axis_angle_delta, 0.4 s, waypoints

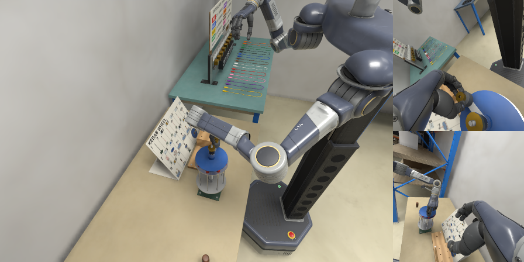R 332 -291 1371, 0 42 -91, 79 55 26, 56, tips 15 11 124, 24 82 125, 7 82 126, -10 40 66, -21 39 60. L 451 64 1052, 0 1 -100, 54 84 1, 16, tips 15 -31 124, 24 -63 125, 6 -62 125, -10 -43 56, -22 -42 51. Base. Camera 474 711 1753, 7 -71 -71, -100 -6 -4

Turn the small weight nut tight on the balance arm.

right position: 0.0 -0.1 0.0; rotation: 0.44 0.85 0.28 0.1; thumb: 0.0 0.0 0.0; index: 0.0 0.0 0.0; middle: 0.0 0.0 0.0; ring: 0.0 0.0 -0.1; little: 0.0 0.0 0.0
left position: 0.0 -0.1 0.0; rotation: 0.00 0.00 -1.00 52.9; gripper: 0.1; thumb: 0.2 -2.4 -0.9; index: -0.3 1.4 -0.4; middle: 0.0 1.2 -0.5; ring: 0.0 0.0 0.0; little: 0.1 0.1 0.1
